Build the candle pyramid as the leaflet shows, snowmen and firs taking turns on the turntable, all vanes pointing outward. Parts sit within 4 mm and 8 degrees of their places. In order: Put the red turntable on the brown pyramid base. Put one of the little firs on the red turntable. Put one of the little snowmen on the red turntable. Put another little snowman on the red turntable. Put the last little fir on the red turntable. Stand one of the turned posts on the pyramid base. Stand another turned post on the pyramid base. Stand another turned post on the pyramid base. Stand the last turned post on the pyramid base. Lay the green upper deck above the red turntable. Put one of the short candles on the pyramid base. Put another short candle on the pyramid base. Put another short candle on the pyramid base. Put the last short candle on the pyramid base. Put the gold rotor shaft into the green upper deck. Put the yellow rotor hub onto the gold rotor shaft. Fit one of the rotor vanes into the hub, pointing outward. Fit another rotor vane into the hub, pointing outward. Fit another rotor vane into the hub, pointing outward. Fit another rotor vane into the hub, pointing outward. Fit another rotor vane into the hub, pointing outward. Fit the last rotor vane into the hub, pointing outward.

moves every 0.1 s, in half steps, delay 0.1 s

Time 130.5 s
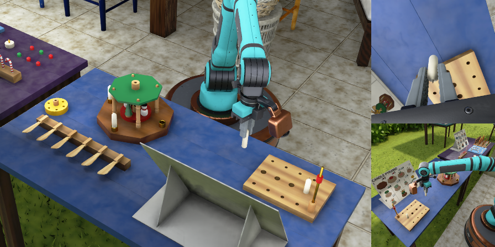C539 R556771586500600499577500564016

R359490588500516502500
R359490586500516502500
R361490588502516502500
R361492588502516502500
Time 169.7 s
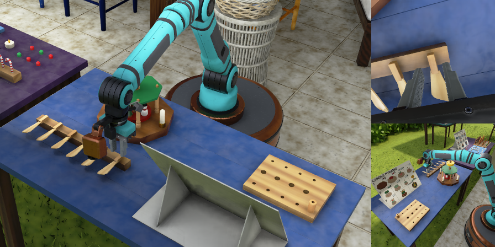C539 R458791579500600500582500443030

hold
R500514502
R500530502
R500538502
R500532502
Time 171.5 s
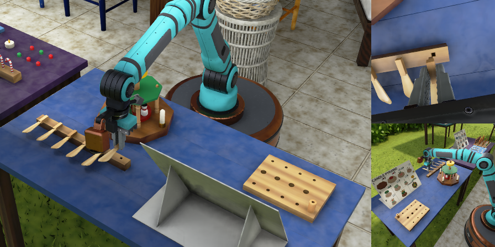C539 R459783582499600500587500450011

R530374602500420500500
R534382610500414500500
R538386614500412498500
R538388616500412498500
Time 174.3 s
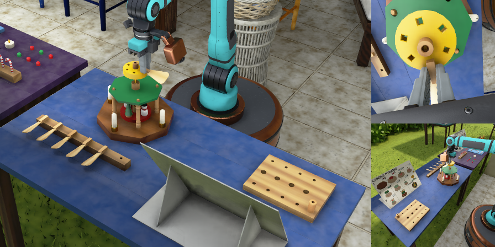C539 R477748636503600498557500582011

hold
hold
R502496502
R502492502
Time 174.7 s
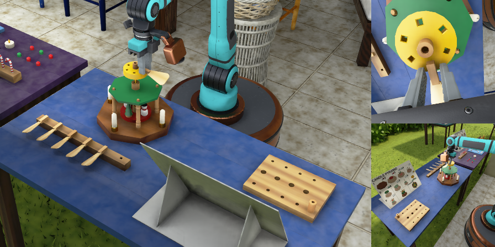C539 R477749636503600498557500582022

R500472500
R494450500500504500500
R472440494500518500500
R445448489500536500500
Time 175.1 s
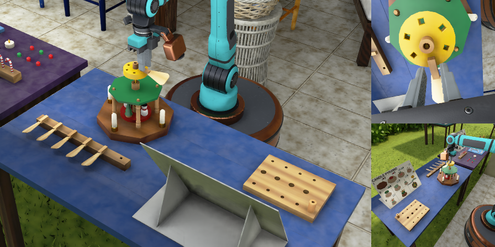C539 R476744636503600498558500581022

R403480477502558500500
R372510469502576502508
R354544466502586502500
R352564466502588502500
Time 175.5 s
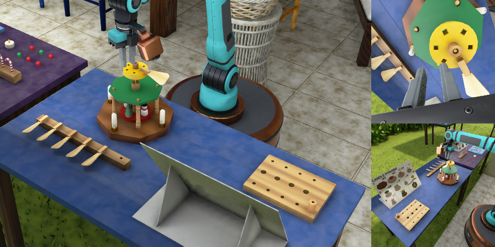C539 R456742630502600498586500551030

R355580470502586502500
R361590470502584502500
R365598472502582502500
R369602475502580502500
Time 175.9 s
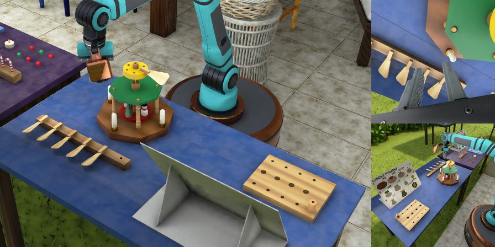C539 R432757625501600499600499503030

R373608473502578502500
R379612473502574502500
R393616476500566502500
R409614481500556502500
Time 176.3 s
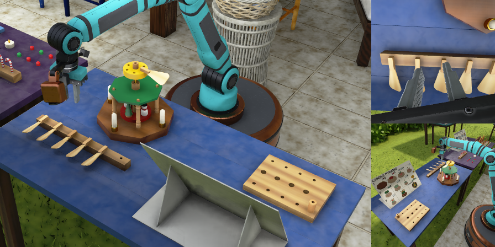C539 R413773621501600500593499464030

R439596487500538502500
R464572492500522502500
R486542497500510502500
hold
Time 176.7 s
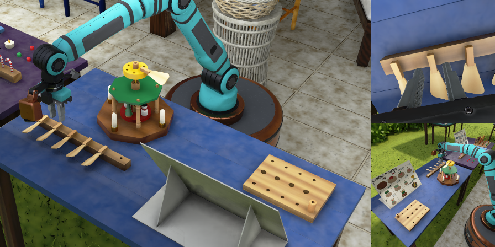C539 R403789618500600500583500444030

hold
hold
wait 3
R504496498
hold
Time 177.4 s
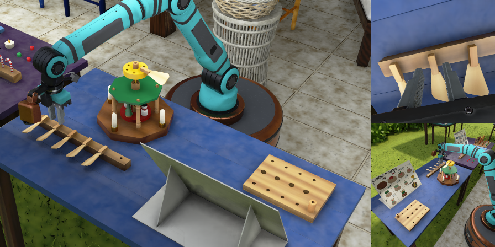C539 R402791618500600500582500443030

hold
hold
hold
R502514502
R502530500
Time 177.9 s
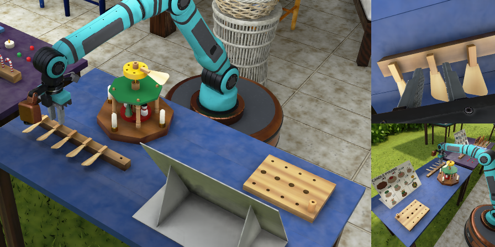C539 R403791618500600500582500443030

R500538500
R500532500
R502518502
R502508502500500500470
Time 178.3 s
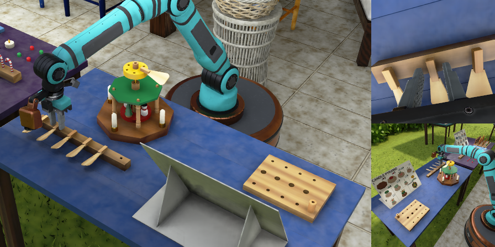C539 R402797618500600500582500443030

hold
R502498500
hold
R502494500
R502480500
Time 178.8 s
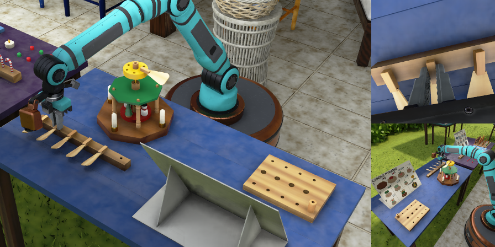C539 R402798618500600500582500443011

R504458500
R510424505500506500500
R521396511498516500500
R545376523498534500500
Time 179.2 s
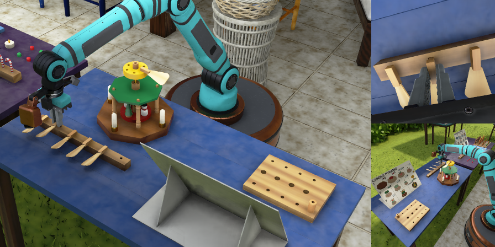C539 R403790618500600500581500442011

R568370536498554502500
R590372545500570502500
R603378554500578502500
R611386556500582500500
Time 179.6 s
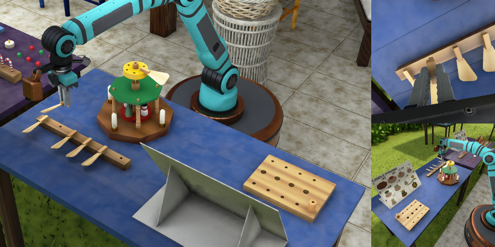C539 R412771623499600499563500422011

R615390557500584500500
R615390557500586500500
R615390559502586500500
R619398561502588500500
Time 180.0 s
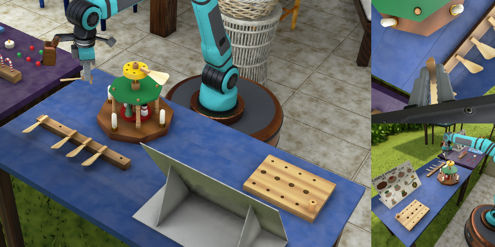C539 R431752633498600499518499402011

R621412561502588500500
R611444556502582500500
R595478547502570500500
R566512534502550500500
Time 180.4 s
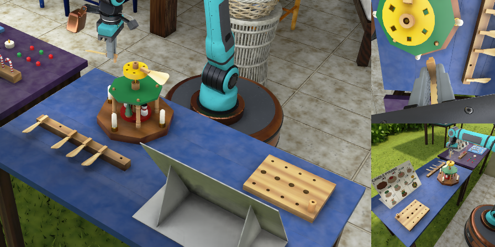C539 R451737643498600500467499406011

R541532520502530500500
R518528509
R506516504
hold
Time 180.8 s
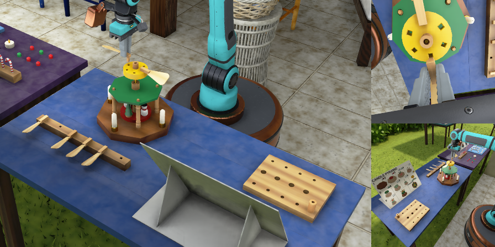C539 R460741647498600502446500416011

hold
hold
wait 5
R500504504498504498500
R500508506496508498500
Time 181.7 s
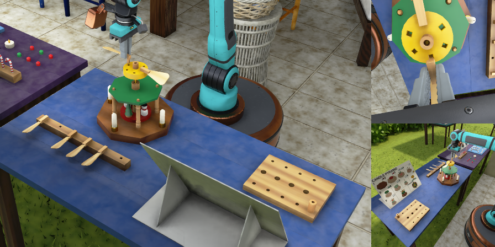C539 R460741647498600502446500416011

R500514506
R502518504
R502520502
R502520500
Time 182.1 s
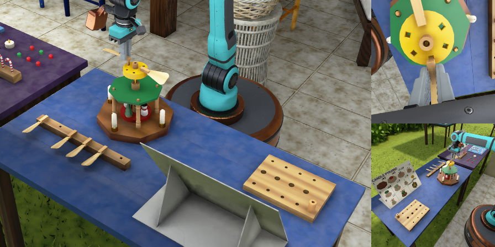C539 R459744648499600500443500418011

R502518500
R502516502
R502512502
hold
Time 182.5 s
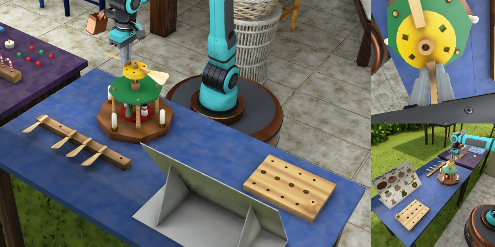C539 R460748648499600500443500418011

hold
R502498500500500500511
hold
hold
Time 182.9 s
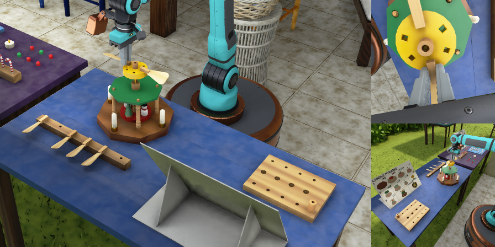C539 R460748648499600500443500418022

R502498502
R500494502
R500476500
R498456496500496500500
R495444478500482500500
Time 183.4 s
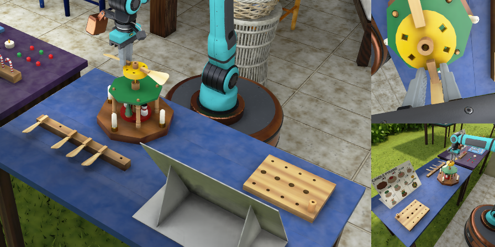C539 R459748648499600500443500418022

R488448457500466500500
R480476427500444500500
R473508406500428498508
R470542392500416498500
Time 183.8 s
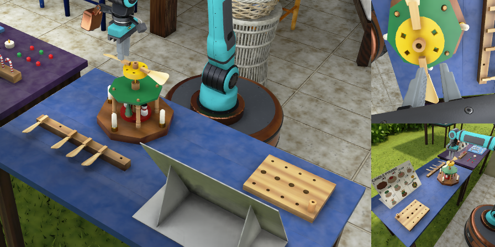C539 R458739641499600500458500409022

R470568388498414498500
R472586388498414500500
R474596390498414500500
R474604392498416500500
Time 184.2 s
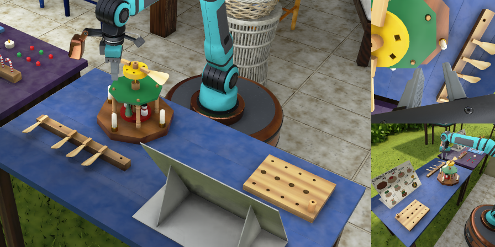C539 R452751620500600500513500401030

R476608394498416500500
R476612398498420500500
R477612403498424500500
R479612415498432500500
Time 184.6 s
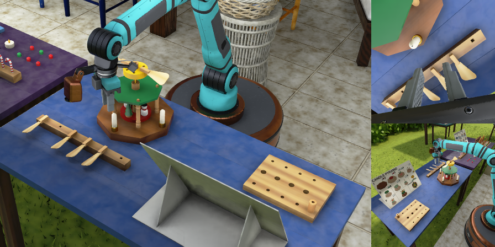C539 R447770602500600500558500419030

R484606429498444500500
R489586453498462500500
R493562474498478500500
R497534490
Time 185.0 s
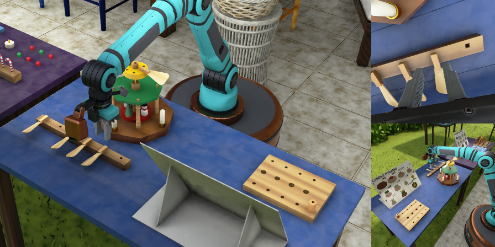C539 R445786591500600500580500440030

hold
hold
R500500500500500500500
hold
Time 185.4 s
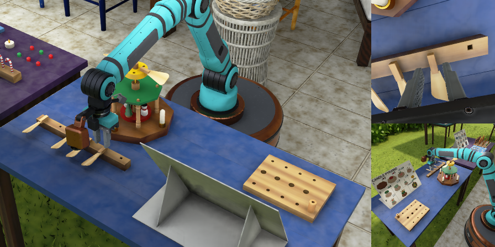C539 R444791589500600500582499443030

hold
hold
R502512502
R502528504
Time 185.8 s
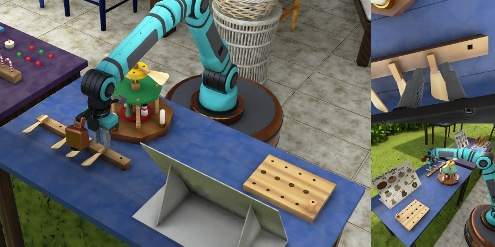C539 R444791589500600500582500443030

R502538504
R502534502
R502520502
R502508502500500502470
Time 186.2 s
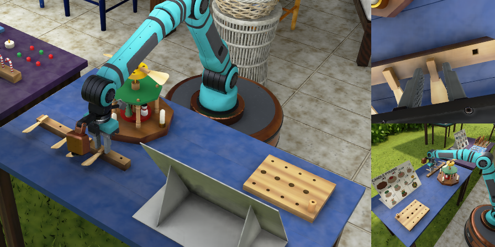C539 R444797589500600500582500443030

hold
hold
hold
R500494502
R500478502
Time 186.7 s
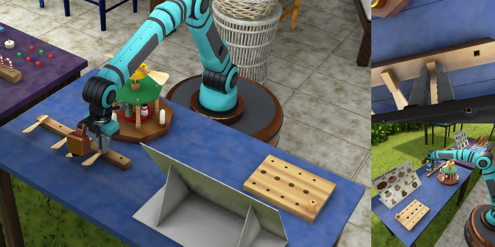C539 R444798589500600500582500443011

R502458502
R504426508500496500500
R509398519500494500500
R520372537500486500500
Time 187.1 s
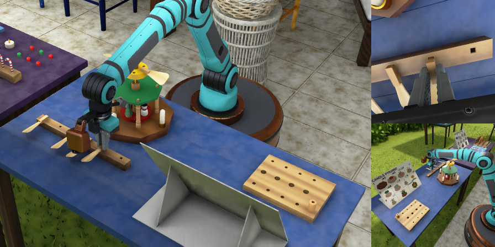C539 R445790590500600500583500444011

R531360558500480500500
R538356574498474500500
R543360585498472500500
R547364589498470500500
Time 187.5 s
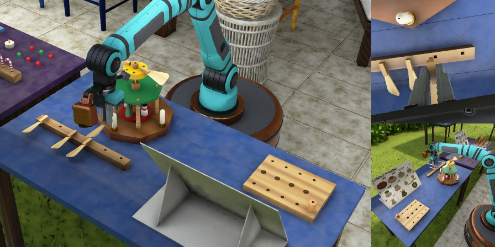C539 R449770597499600500588500453011

R551370593500468500500
R555376599500466500500
R556388603500466500500
R556420603498466500500
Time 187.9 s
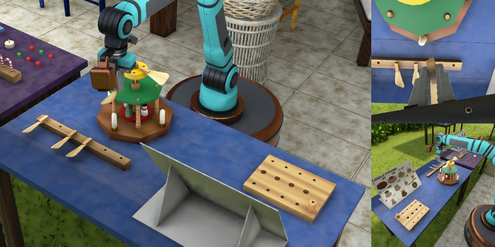C539 R457748613499600498595500470011

R553458595498468500500
R540498572498476500500
R525522546500486500500
R511524521
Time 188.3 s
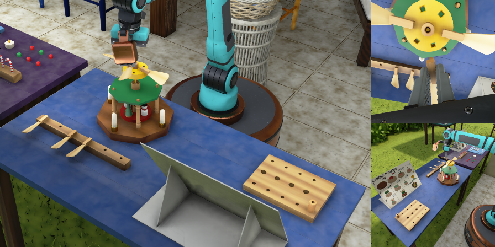C539 R466739630499600497599500489011

hold
R502500504
hold
hold
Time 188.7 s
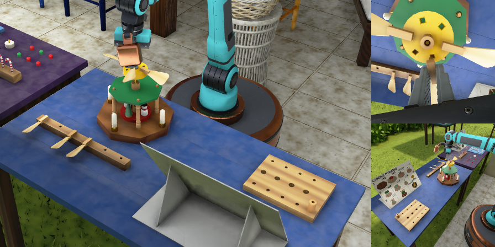C539 R467742632500600497600500491011

hold
R502508500
R504516500500498500500
R504524500
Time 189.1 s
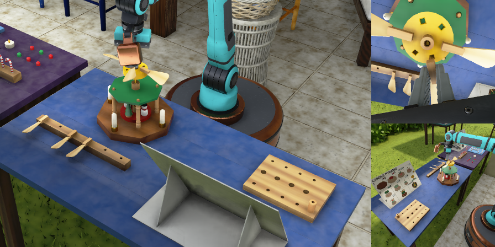C539 R467742632500600497600500491011

R502524502
R502524502
R502522502
R502514502500498500500
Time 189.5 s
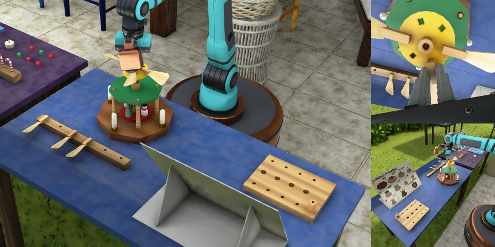C539 R467747632500600498600500492011

hold
hold
hold
R500500502500500500511
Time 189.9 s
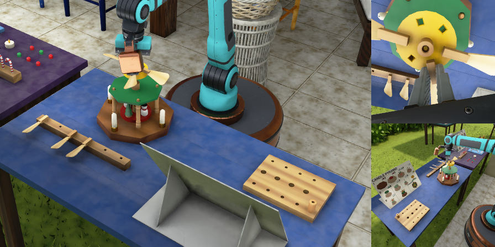C539 R468748632500600498600500493011

hold
hold
hold
R500484502
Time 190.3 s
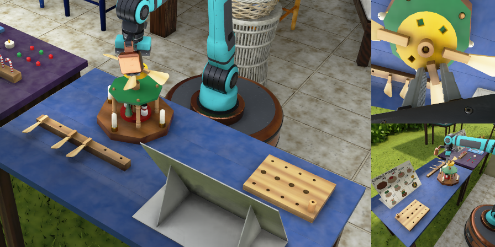C539 R467749632500600498600500493022

R500462502500502500500
R482448501500506500500
R454448499500512500500
R414472497502518500500
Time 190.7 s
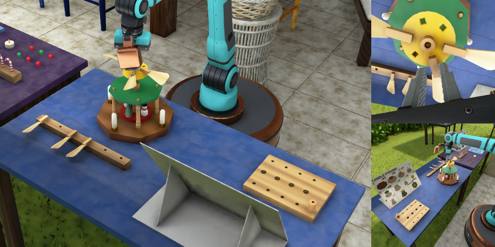C539 R466743632500600498600500491022

R378502495502522500500
R356536494502526500508
R350560496500528500500
R354578496500526500500
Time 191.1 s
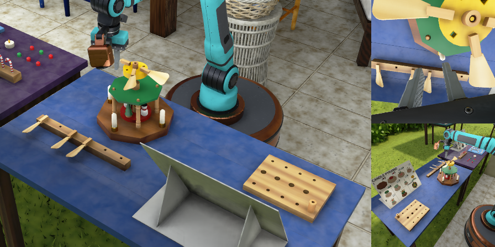C539 R442745630500600499597499475030

R360588496500526500500
R362594496502526502500
R364596494502526502500
R366600496502524502500
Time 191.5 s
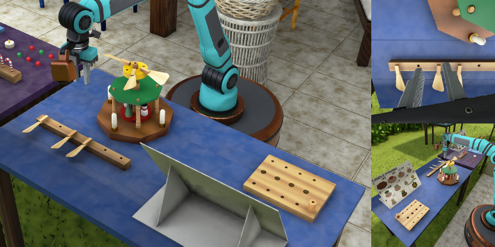C539 R421759629501600499593499462030

R370604495500524502500
R378606495500522500500
R388606496500522502500
R412596497500518502500
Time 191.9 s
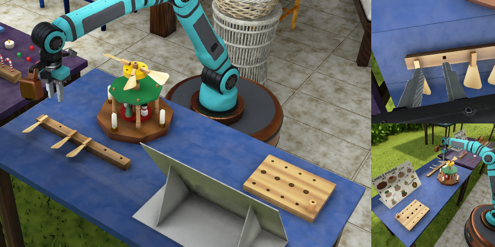C539 R399777628501600500586499450030

R440578499500512502500
R470550498
R488524499
R498508500
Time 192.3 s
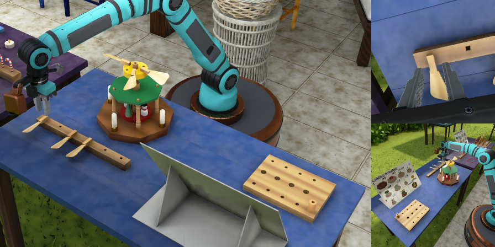C539 R389790628500600500583499444030

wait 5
R504496500
hold
hold
R502512498
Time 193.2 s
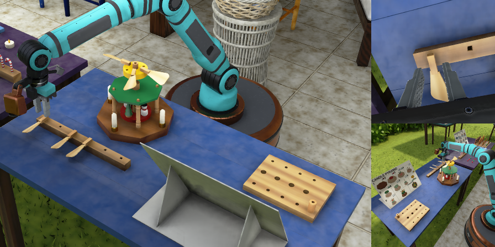C539 R388791628500600500583500444030

R502528498500502500500
R502538500
R502532500
R504518502
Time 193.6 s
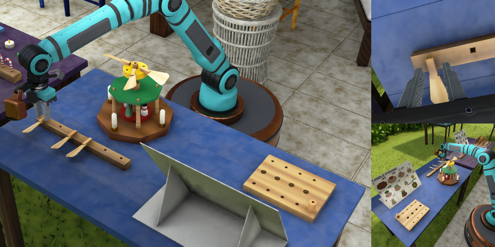C539 R388796627500600500582500443030

R502506500500500500470
hold
R502498500
hold
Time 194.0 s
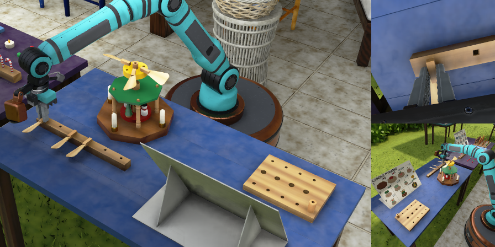C539 R388797627500600500582500443011

R504494500
R504480500
R504458500
R510422503500508500500
R520394507500520502500
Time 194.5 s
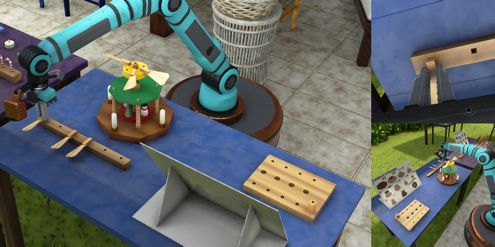C539 R388794627500600500582500443011

R541378516500544502500
R563372526500566502500
R582382531500584500500
R594394531500592500500
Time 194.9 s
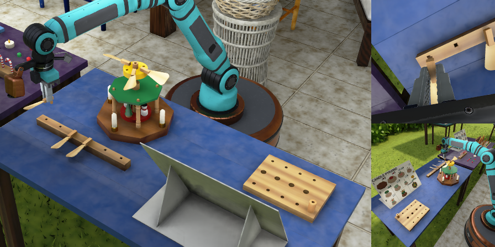C539 R395774630499600500563500423011

R600408532500594500500
R602412532500594500500
R604414532500596500500
R604414532500596500500
